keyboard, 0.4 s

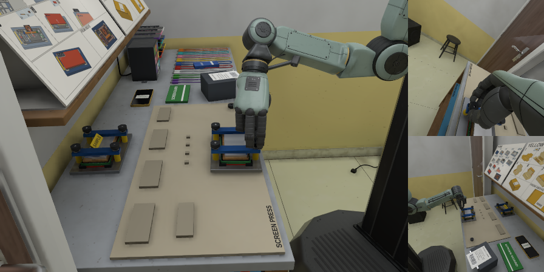R 119 424 710, 0 100 -2, -26 -2 -97, 16, tips 19 38 148, 31 73 150, 7 74 150, -13 52 68. Base. Camera 504, -2 50 87, 100 3 0

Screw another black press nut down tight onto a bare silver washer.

> e33 x15
